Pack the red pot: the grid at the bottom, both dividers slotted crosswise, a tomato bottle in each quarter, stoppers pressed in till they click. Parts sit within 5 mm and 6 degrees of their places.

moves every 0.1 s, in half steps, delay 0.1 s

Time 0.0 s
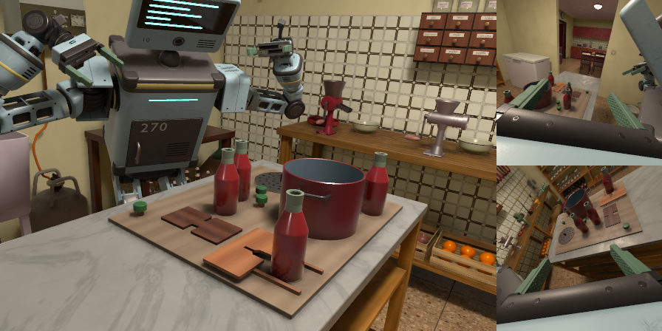C518 R407525502585549482461538416110e321561490 L511504569469508405406512532110e547559667

hold
B505499494
B518495480
B533490463
B543487452
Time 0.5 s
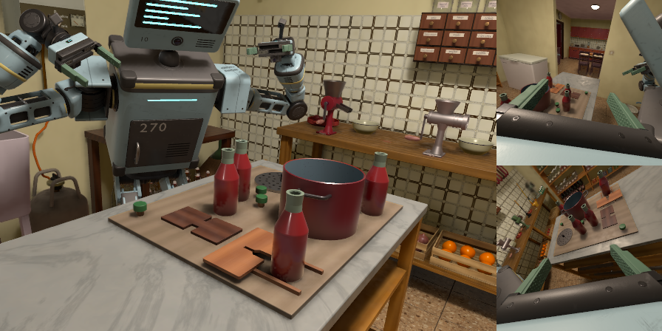C518 R404524499585549478457537417110e319561490 L511504562465507407407513535110e549559660

B544487450
B536489459
B520494476
hold
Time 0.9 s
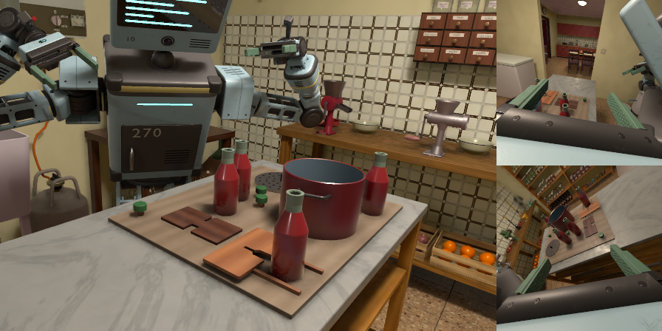C518 R394525481581549468447538424110e308561486 L509505529453508412413512548110e560559623

hold
hold
hold
hold
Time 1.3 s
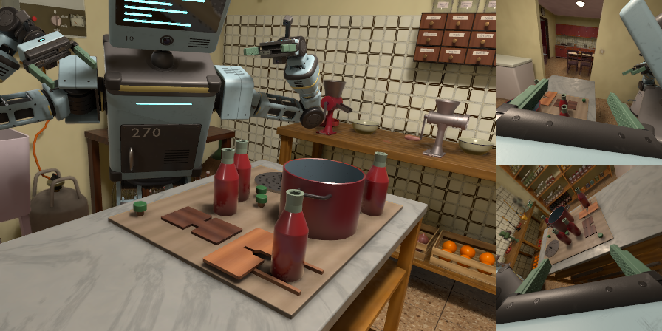C518 R394525483581549467447538424110e307561486 L508504531453507412413512548110e560559620

hold
hold
hold
hold
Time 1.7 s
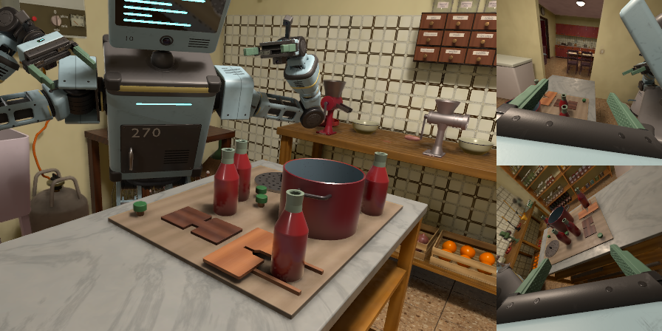C518 R394525483581549467447538424110e307561486 L508504530453508412413512548110e560559620

L501504497503500501500
L504508495504500502500
L507512493508498505500
L508516490510498505500e503506493
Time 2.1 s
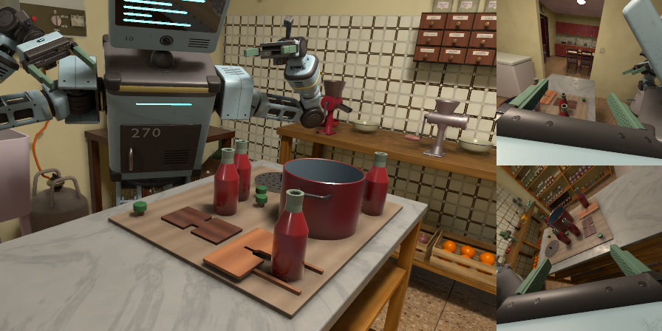C518 R394525483581549467447538424110e307561486 L509505529453509412413510548110e560559620

L507522488512498504500e505510485
L510524486513498506500e503508486
L511528484517496508500e504506491
L510534482519496507500e504506491
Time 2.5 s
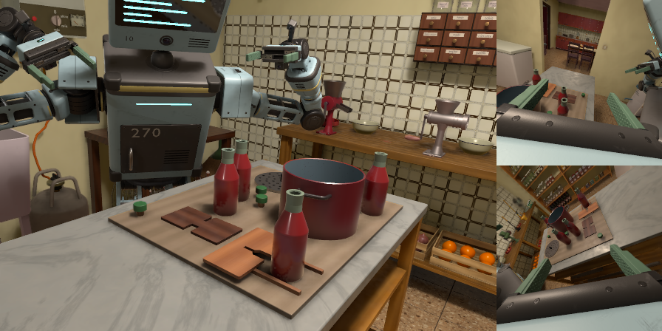C518 R394525483581549467447538424110e307561486 L511510527453515413412501547110e561561618

L510538482521496508500e504506488
L512540481523496509500e504508483
L513544480524494508500e504508481
L512548478527494509500e506508480
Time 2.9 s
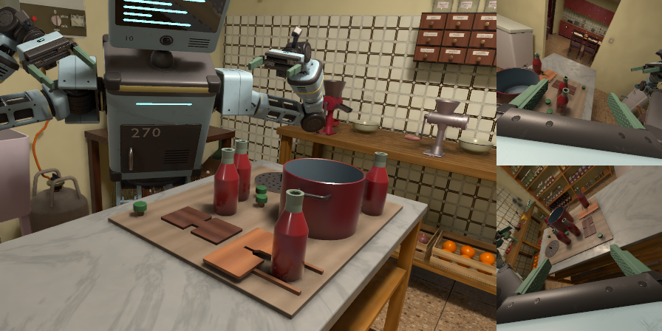C518 R394525483581549467447538424110e307561486 L513519523455526415411488544110e562562615

L510552479528494511500e504508481
L509554480529492508500e505506478
L509556480530490507500e504500473
L509556480531490508500e504502473
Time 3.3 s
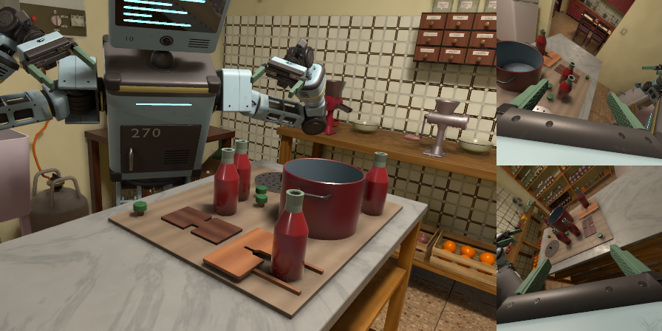C518 R394525483581549467447538424110e307561486 L515530518457541419410473535110e563564610

L509558480532490506500e506502475
L508560483534490505500e506502472
L506562487534488505500e504500473
L507560488534488502500e505498471
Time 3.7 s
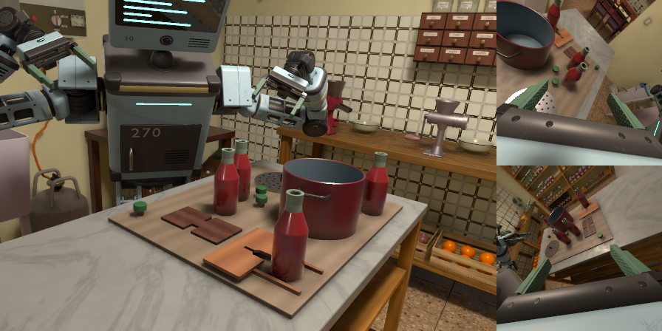C518 R394525483581549467447538424110e307561486 L517543514460557429410462520110e564564604

L508558490532486498500e506494475
L509558492531486497500e503494472
L508556495533484496500e505494471
L510552496530484495500e503492472
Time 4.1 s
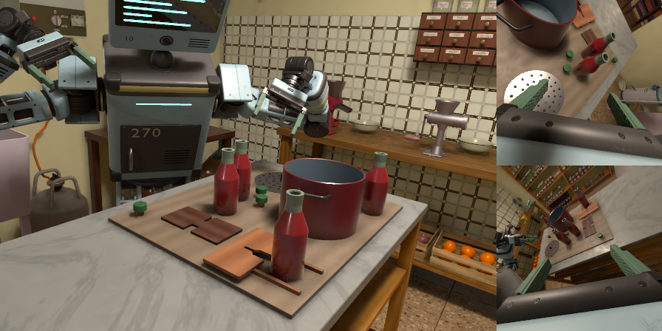C518 R394525483581549467447538424110e307561486 L519556512467574441408460501110e565564598

L511550498529484493500e504492476
L513548501529484493500e503490475
L514544503527482490500e503490475
L515540505526482488500e503490475
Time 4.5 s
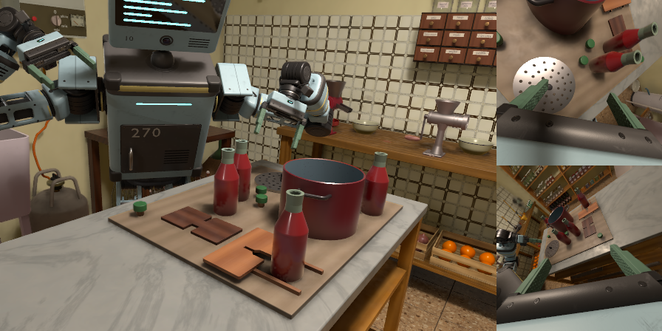C518 R394525483581549467447538424110e307561486 L521567512477587456408466481110e566562593

L516536506523484488500e502488477
L516532506521484489500e503488482
L516528506519484488500e501488483
L516524506516486488500e500488481
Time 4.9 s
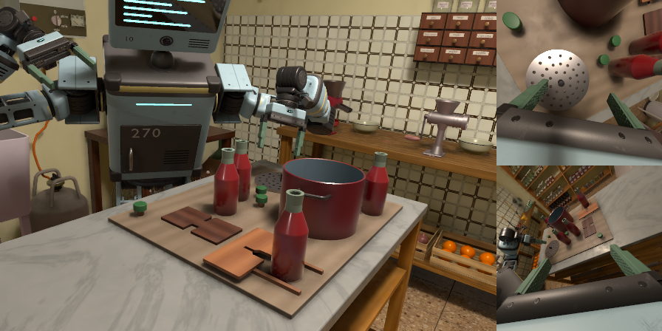C518 R394525483581549467447538424110e307561486 L525574514490595469409479464110e567560588

L516522506516486488500e501490483
L515518509514488489500e500490486
L514512508511488491500e500490488
L513512506509490492500e500492493
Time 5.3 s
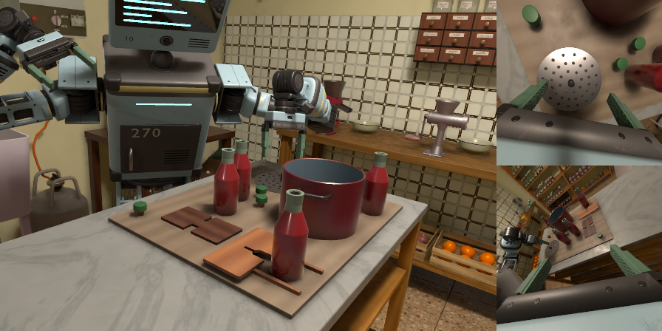C518 R394525483581549467447538424110e307561486 L528579515501598480412491454110e567557585

L510510505508492490500e501492494
L509506504505494492500
L507504503504496495500
L504502502503496498500
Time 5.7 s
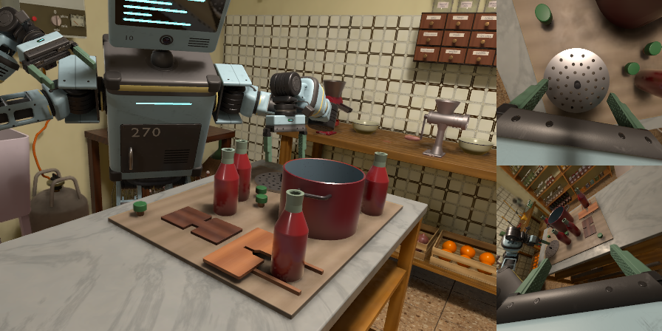C518 R394525483581549468447538424110e307561486 L530580516508599485414499448110e567556583

L501502502502498499500
hold
L500500500
hold
L500500500500500500460
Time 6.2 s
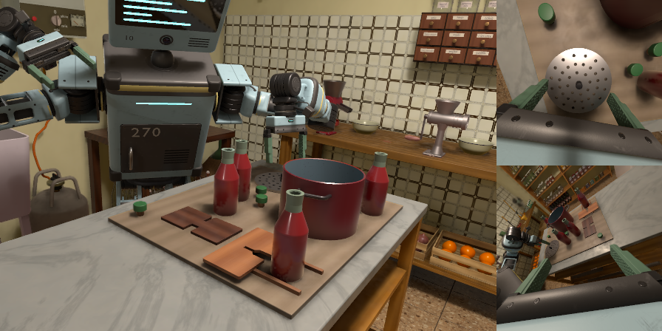C518 R394525483581549467447538424110e307561486 L530581517509599486415500447110e567556583

L500504500500500500460
L500512500500500500460e503492508
L497526499500502500460e503488512
L497540499500502500468e502498518
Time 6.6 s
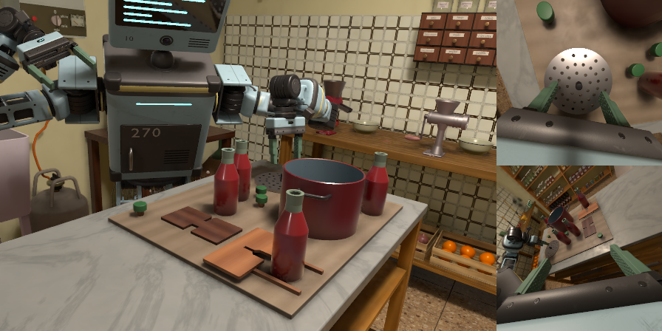C518 R394525483581549467447538424110e307561486 L530583516509599486415500448069e567555583

L497548499
L498550501
L500540500
L500526500
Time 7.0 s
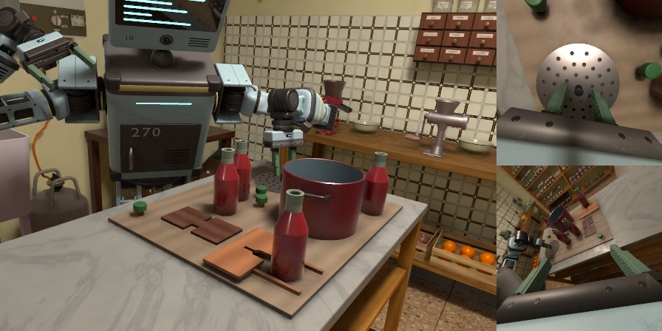C518 R394525483581549468447538424110e307561486 L530593517509599486414500448044e567556586

L500514500
hold
hold
L500500500500500500460
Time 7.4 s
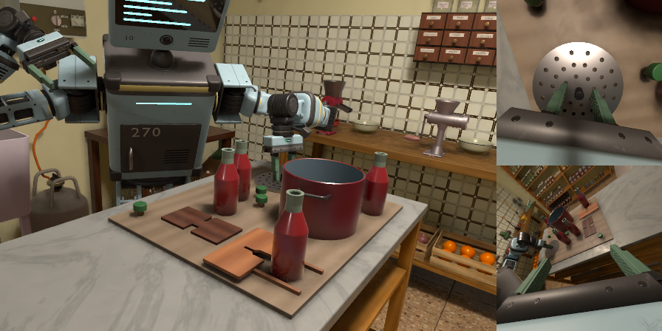C518 R394525483581549467447538424110e307561486 L530595516509599486414500448044e567557587

L498500501500500500460
L498500501500500500464
L500500500
hold
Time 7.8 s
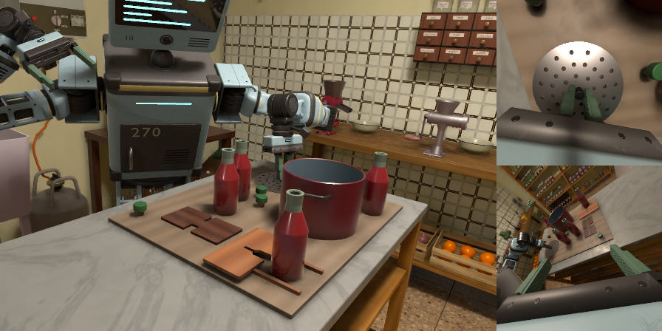C518 R394525483581549467447538424110e307561486 L530595517509599486414500448016e567557587

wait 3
R511500495499500503495 L499488498
R523502488 L501472497
R543508478500498507500e515472476 L503446493
R561516469498498511500e539468454 L504422488e502478473
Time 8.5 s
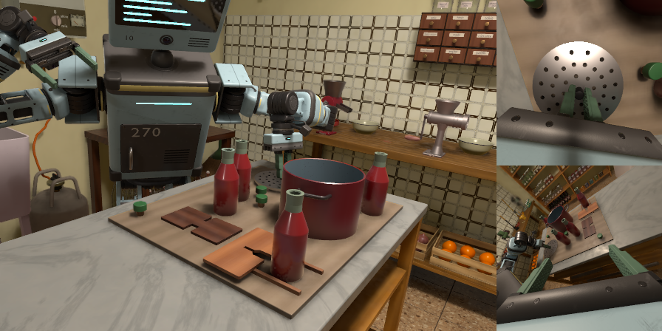C518 R396525481580550467446537424105e307558486 L530593516509599486414500448016e567557586

R577526461497498514500e561476440 L507404477e503458460
R583536459498498515500 L508396469e501444457
R585548458496498517500 L512398459e497438454
R583554459495498515500 L516404447e493428455
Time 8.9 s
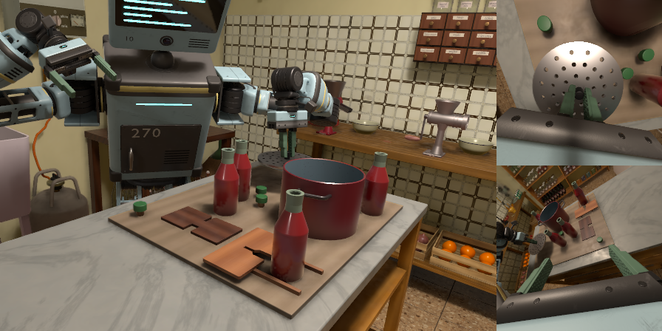C518 R412531474575558468444530423105e319554474 L531574512509599486414500448016e567549578

R579560460497498514500 L521418432
R575564462497498514500 L524434418
R575568462497498514500 L527458405
R575568462497498514500 L530476398e473418461
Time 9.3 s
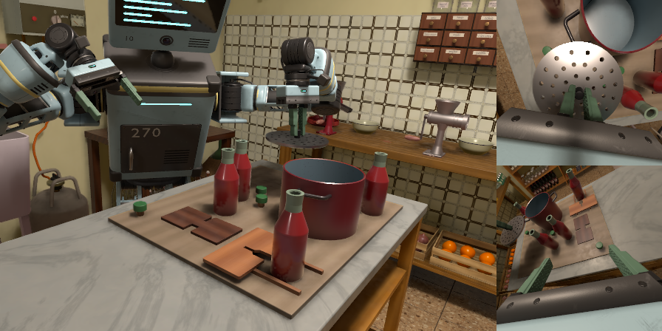C518 R429543465568565467442521421105e335557466 L536556498509599487414501448016e564538565

R573568463498498515500 L533494396497500499500e471422462
R572566464497498514500 L539502390e465454444
R573568463497498514500 L534512400e464490435
R574568460499498513500 L525510416e464494440
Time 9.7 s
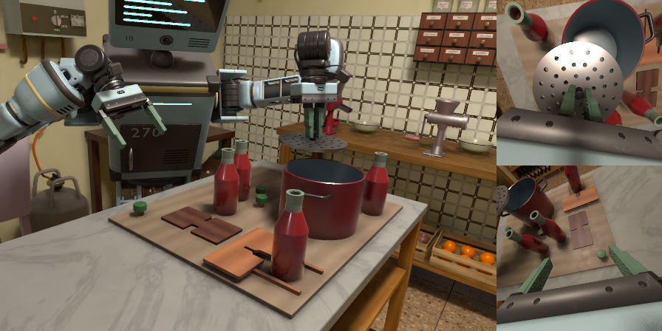C518 R445558458561572467442513420105e350563462 L543554476509599487415500448016e558526553

R573568463499498513500 L517510442
R573566466497498514500 L511506465
R568560469497498514500 L505502485
R558552472498500511500 L502500496
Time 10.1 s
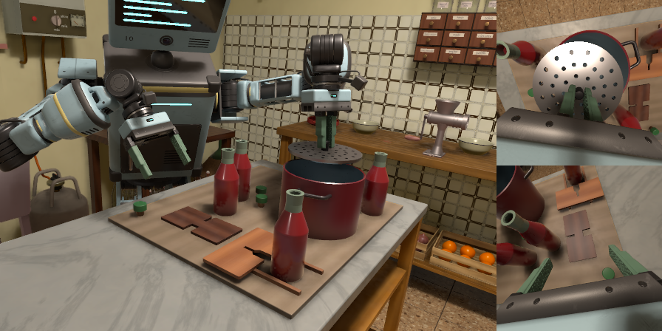C518 R461573450554578467442505419105e364566461 L547556462509599486414501448016e552526543

R541536479499500506500
R525522487499500503500
R511510495
hold
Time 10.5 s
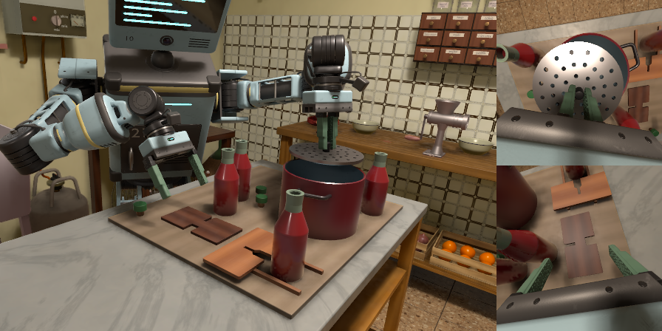C518 R471582445549580466442501419105e373568462 L548556461509599486414500448016e552526543

hold
hold
R499508498 L498498489
R499518498 L495502477
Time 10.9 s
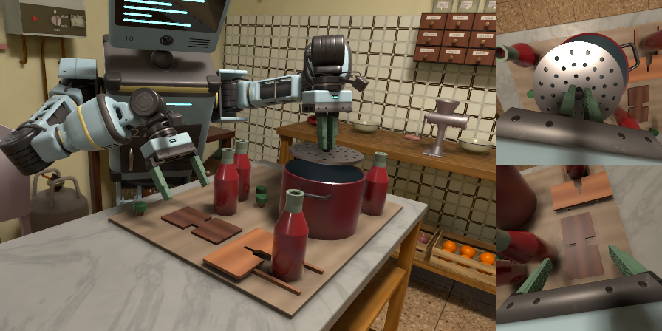C518 R471582445549580466442501419105e373568462 L548556461509599486414500448016e552526543

R497534499 L490514466
R498548501 L491526463
R501550502 L496534474
R501546502 L499538491
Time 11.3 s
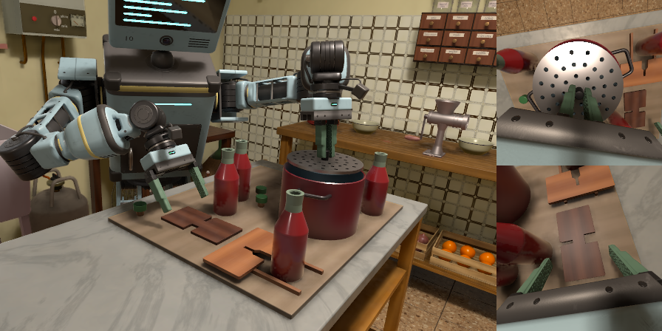C518 R471590445549580466442500419105e372572463 L546561454509599486414501448016e548527537

R498534501 L500548500500500500500
R498524501501502502460 L499558503
R500510500500502500460 L500566500
R500504500500500500460 L500570500
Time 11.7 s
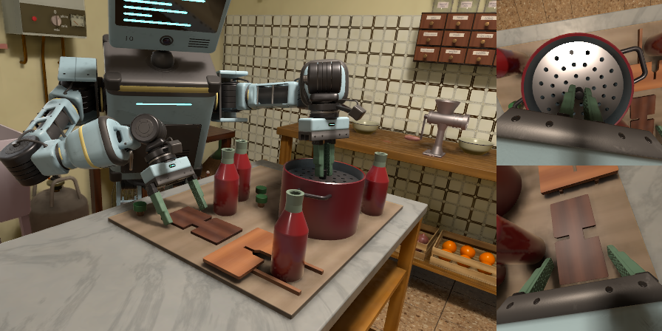C518 R471597445548581466441500419093e371576465 L546572454509599486414501448016e549532537

R500500500500500500460 L499570503
R500500500500500500490 L499568503
R500500500500500500490 L500560500
R500500500500500500490 L500550500
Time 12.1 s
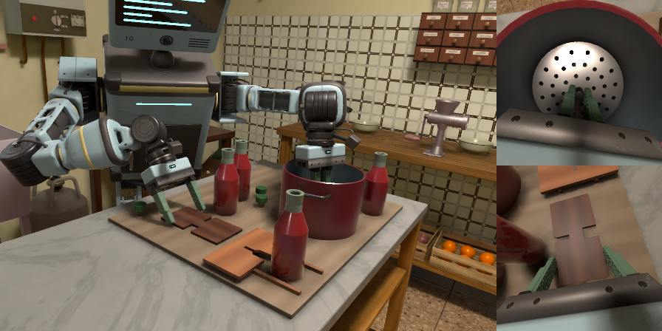C518 R471597445548580466441500419086e371576465 L546588454509599486414500448016e551540538

L500534500
L500518500
L500506500
hold
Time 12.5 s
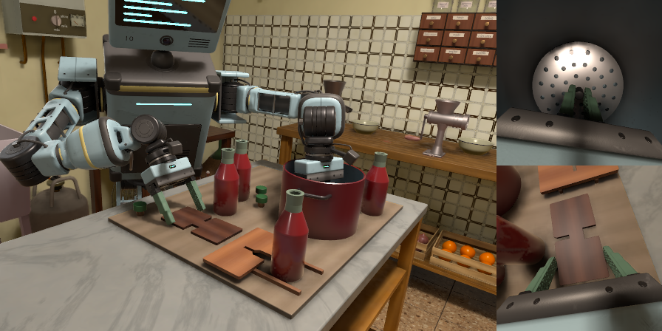C518 R471597445548580465441500419086e371576465 L546595454509599486414500448016e551543539

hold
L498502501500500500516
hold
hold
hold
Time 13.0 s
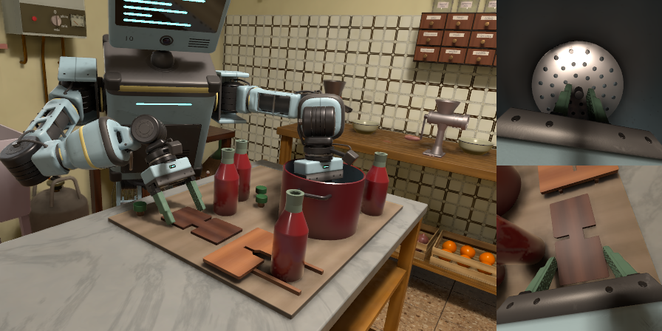C518 R471597445548580465441500419086e371576465 L546595454509599486414500448032e551544539

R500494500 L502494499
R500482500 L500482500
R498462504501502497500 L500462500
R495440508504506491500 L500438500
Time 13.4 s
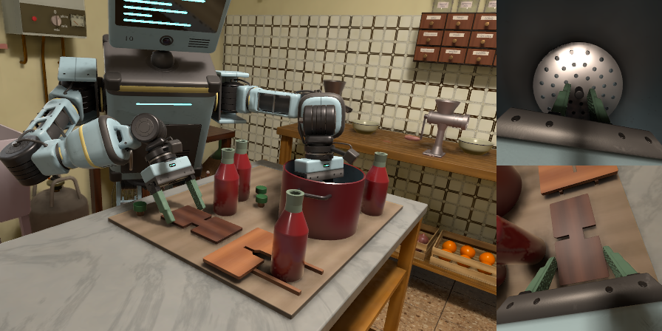C518 R471596445548581466441500419086e371575464 L546593454509599486414500448032e551543539

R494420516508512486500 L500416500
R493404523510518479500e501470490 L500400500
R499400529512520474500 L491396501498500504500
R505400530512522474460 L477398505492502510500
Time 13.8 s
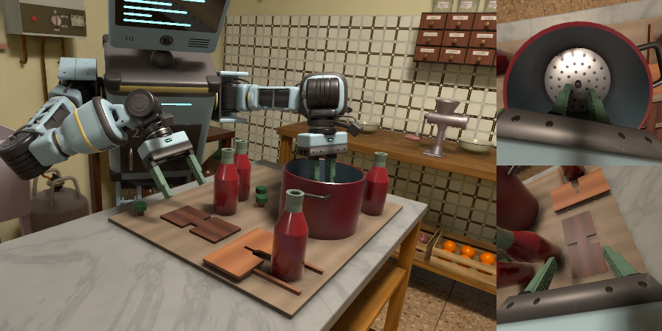C518 R470579448554577465435511425083e371570463 L546576454509599486414501448032e550535538

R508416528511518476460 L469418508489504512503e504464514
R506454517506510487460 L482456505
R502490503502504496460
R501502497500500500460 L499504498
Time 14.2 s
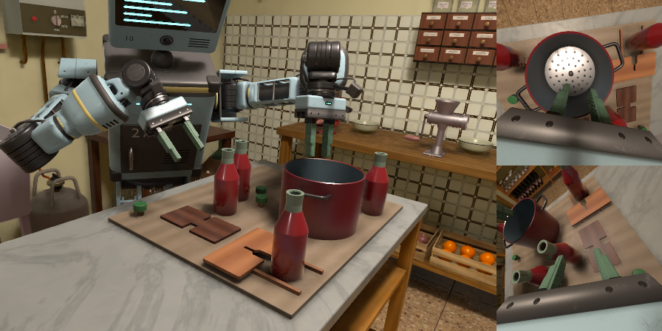C518 R471562454561570463429527435046e374566462 L542559455503598480414492450035e550528539

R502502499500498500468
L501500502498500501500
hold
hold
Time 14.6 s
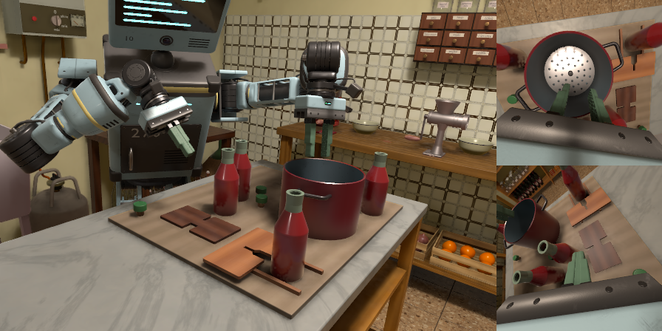C518 R471562453561570464430528435000e374566462 L542560455502598480414492450035e550528540

hold
R499506498499498503540
R500516496497496507540
R498530489495492510540
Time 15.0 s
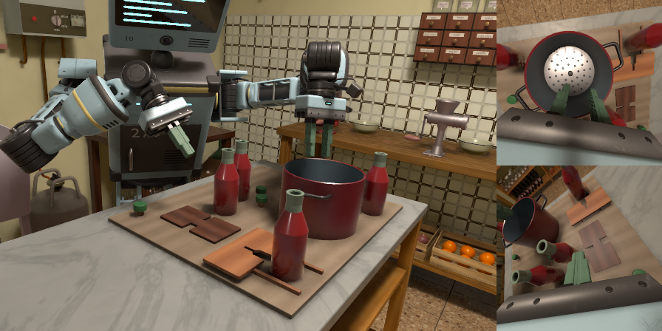C518 R471563453561571464430526434006e374566462 L542560455502598479414491450035e550528540

R499542484492490514540
R497556481490486521540
R497562481489484524540
R497558481490484521540
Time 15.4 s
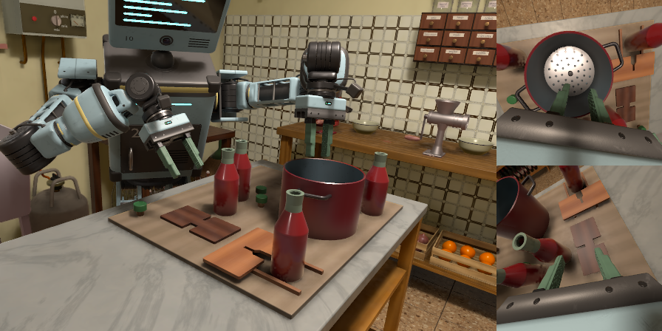C518 R471574450554576464434513426064e373567462 L542560455502598479414491450035e550528540

R499548484492486517534
R499534487494492513500
R500520493495496508500
R499510498498498504500
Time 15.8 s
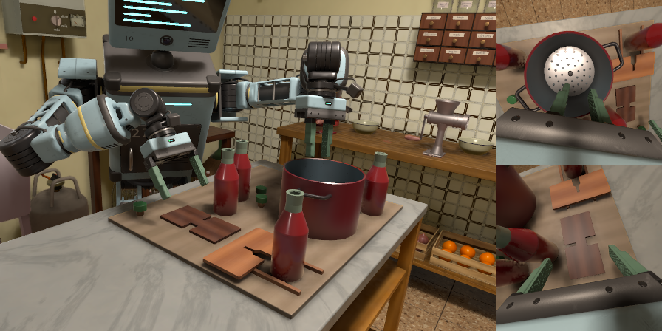C518 R470583446548580464439501421105e373569462 L542560455502598479414491450035e550528540

hold
hold
hold
R502506499
R502516499
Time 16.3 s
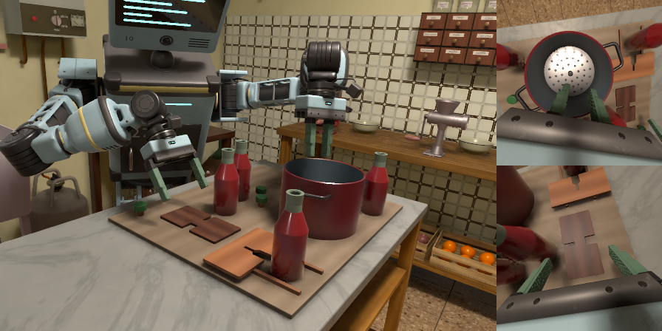C518 R470584446548580464440500420105e373569462 L542560455502598479414491450035e550528540

R502530499
R499542498
R499546498
R500544500
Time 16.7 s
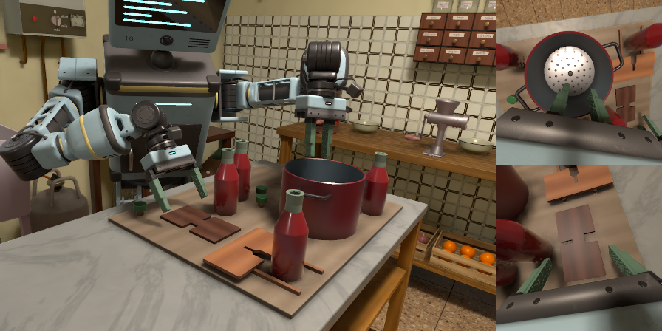C518 R470591446548580464440500420105e372572463 L542560455502598479414491450035e550528540

R500532500
R500520500
R500510500
hold
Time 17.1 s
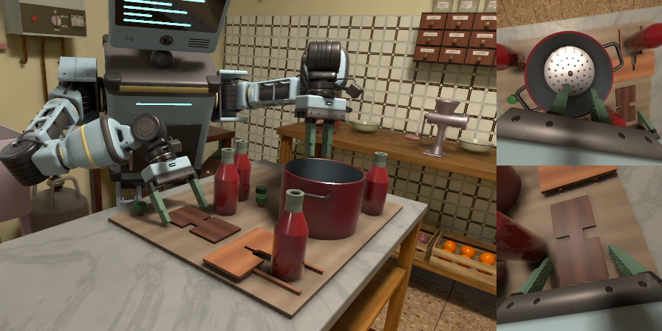C518 R471597446548580464440500420105e371576465 L542560455502598479414491450035e550528540

hold
R500500500500500500460
R500500500500500500460
R500500500500500500460
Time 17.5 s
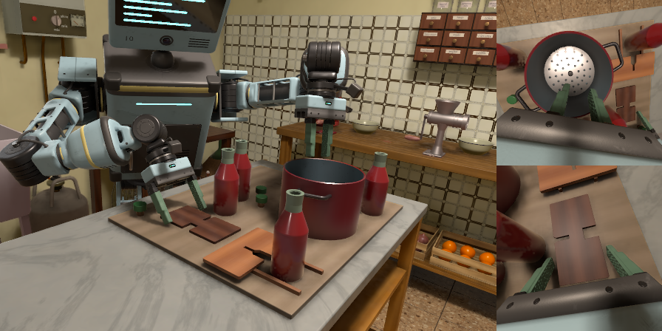C518 R470597446548580464440499420090e371576465 L542560455502598479414491450035e550528540

R500500500500500500490
R500500500500500500490
R500500500500500500490
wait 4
R500488500 L494492499498500504500
R501472502502500499500 L487484499495502508500
R505448504506506494500 L475468497490504514500
